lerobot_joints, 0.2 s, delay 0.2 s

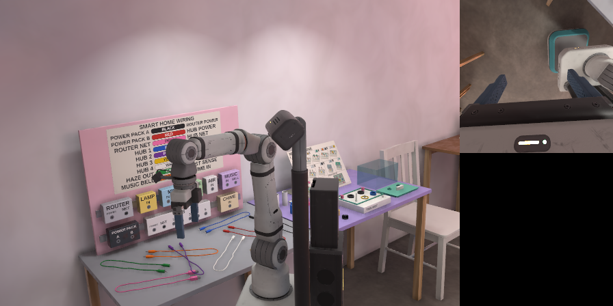R joints -65 -1 85 0 95 65, 226 362 1181, 0 0 -100, 0 -100 0, 107. Torso joints 361. Base. Camera -231 1455 1691, 27 -93 -25, -96 -26 -6
{"j1.pos": -65.4, "j2.pos": -0.9, "j3.pos": 85.5, "j4.pos": -0.1, "j5.pos": 95.3, "j6.pos": 65.4, "grip.pos": 98, "t1.pos": 360.8, "forward.pos": 0.0, "left.pos": 0.0, "turn_left.pos": 0.0}

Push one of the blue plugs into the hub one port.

{"j1.pos": -54.3, "j2.pos": -10.4, "j3.pos": 99.8, "j4.pos": 0.0, "j5.pos": 90.4, "j6.pos": 54.3, "grip.pos": 45, "t1.pos": 360.8, "forward.pos": 0.1, "left.pos": 0.0, "turn_left.pos": 0.0}
